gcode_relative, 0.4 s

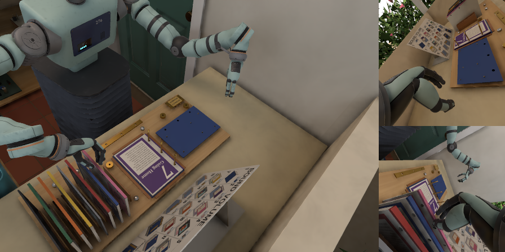R 525 -364 181, 38 2 -92, 11 99 7, 10, tips 13 28 104, 18 50 105, 3 51 106. L 659 175 168, 0 0 -100, -53 85 0, 39, tips 12 -14 104, 18 -65 105, 4 -65 106. Base. Camera 910 -555 858, -29 55 -78, 81 58 10

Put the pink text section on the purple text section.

T1 G91 G1 X-0.4 Y1.2 Z-21.2 A0.0 B0.0 C0.0 S9.6
